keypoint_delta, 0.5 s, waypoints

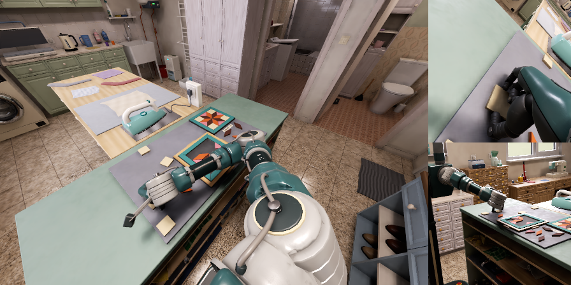R -237 563 240, 0 100 0, -83 0 56, 27, tips 16 18 107, 16 76 107, 6 44 70, -10 40 62, -21 39 56. Base. Head -48 44. Camera 574, 0 70 72, 100 0 0

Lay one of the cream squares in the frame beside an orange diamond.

R528471520487501509513501492t501508498i501493498m500500494r500500496l500501496 B500500500
